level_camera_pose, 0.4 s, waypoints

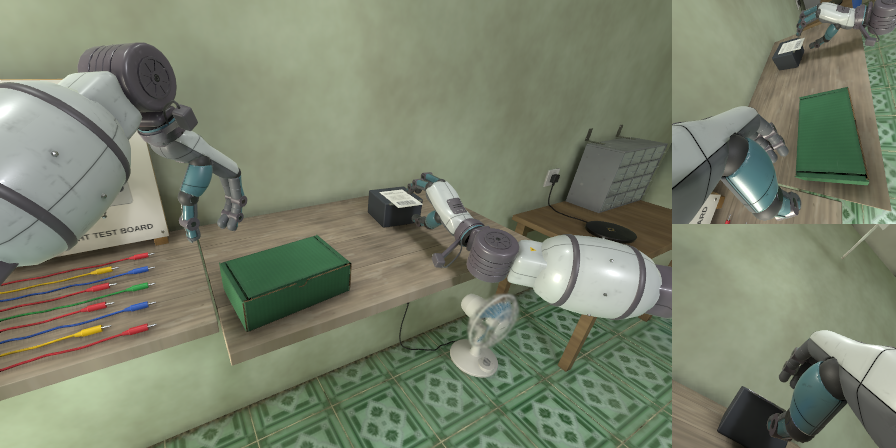R 215 337 779, -29 43 85, -14 -90 41, 52, tips 22 21 154, 30 93 155, 6 93 154. L -213 272 516, -9 98 -16, -45 -18 -87, 59, tips 21 -18 153, 30 -97 155, 6 -97 154. Base. Camera 1250, 1 46 89, 100 -2 0
R554584445471543585486410541052t500500500i500500500m500500500 L447568379491598484455482413059t500500500i500500500m500500500 B500500500

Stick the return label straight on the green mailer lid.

R553586448471543585486410541037t500507500i500492500m500492500 L447568379491598484455482413047t500494500i500505500m500505500 B499500500
